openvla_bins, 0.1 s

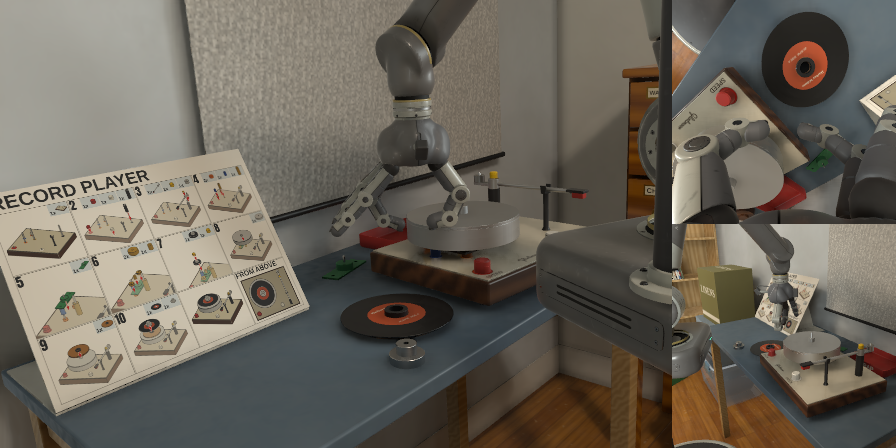R 128 6 1024, 6 97 24, -100 5 5, 33, tips 0 -30 158, 30 125 157, 0 27 160, -30 124 157. Base. Camera 390, -9 -97 -24

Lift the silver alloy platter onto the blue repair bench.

137 119 141 128 128 128 49 128 124 129 128 130 125 128 133 131 128 134 124 128 128 128
